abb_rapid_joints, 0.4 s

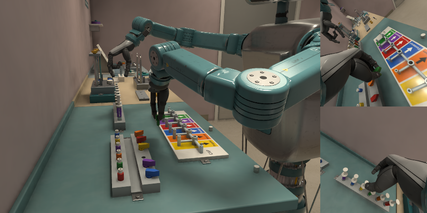R joints 108 45 -86 87 81 -63 45, 632 -195 194, -2 24 -97, 100 10 0, 21, tips 15 22 124, 15 72 125, 6 44 74. L joints 81 33 -67 100 87 -70 -17, 497 53 94, 0 0 -100, -20 98 0, 7, tips 15 -36 124, 24 -59 125, 6 -57 126. Torso joints 251. Base. Camera 573 833 335, -10 -96 -26, -99 10 0
T_ROB_R: MoveAbsJ [107.5,44.8,-86.0,87.4,80.9,-62.8,44.6], vmax, fine, tool0;
T_ROB_R: g_MoveTo 21.0;
T_ROB_R: Set_thumb [15.4,21.9,124.5];
T_ROB_R: Set_index [15.3,72.2,125.4];
T_ROB_R: Set_middle [6.0,43.7,74.5];
T_ROB_L: MoveAbsJ [81.4,33.2,-66.7,100.1,86.8,-69.6,-17.0], vmax, fine, tool0;
T_ROB_L: g_MoveTo 6.8;
T_ROB_L: Set_thumb [15.2,-36.3,124.1];
T_ROB_L: Set_index [24.3,-59.2,125.2];
T_ROB_L: Set_middle [5.6,-57.0,125.8];
Set_torso [250.8];
Set_base [0.0,0.0,0.0];

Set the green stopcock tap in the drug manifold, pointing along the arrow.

T_ROB_R: MoveAbsJ [107.5,44.8,-86.0,87.3,80.9,-62.7,44.6], vmax, fine, tool0;
T_ROB_R: g_MoveTo 21.4;
T_ROB_R: Set_thumb [15.5,21.5,124.5];
T_ROB_R: Set_index [15.0,72.5,125.4];
T_ROB_R: Set_middle [5.9,43.7,74.6];
T_ROB_L: MoveAbsJ [84.1,20.2,-71.4,99.5,80.7,-68.0,-6.3], vmax, fine, tool0;
T_ROB_L: g_MoveTo 0.0;
T_ROB_L: Set_thumb [17.0,-53.0,118.6];
T_ROB_L: Set_index [22.8,-51.5,122.6];
T_ROB_L: Set_middle [6.1,-47.6,121.5];
Set_base [0.0,-0.2,0.0];
